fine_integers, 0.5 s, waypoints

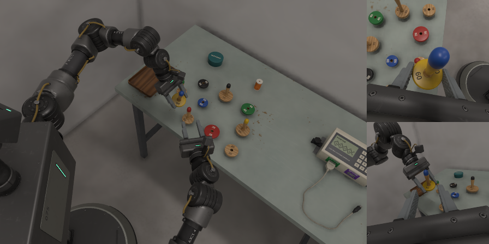R 546 250 248, -8 99 -9, 100 8 -1, 42. L 522 420 171, 41 -29 -86, -75 -65 -14, 58. Camera 419 -296 1120, 10 54 -84, 99 -10 5
54565,25001,24850,-12133,-13054,-10982,4222,52174,42049,17114,26632,-12757,7860,5833

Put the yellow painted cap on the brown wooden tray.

53221,18357,25412,-13473,-14542,-9901,4222,48201,53328,14020,28368,-7866,9713,4835
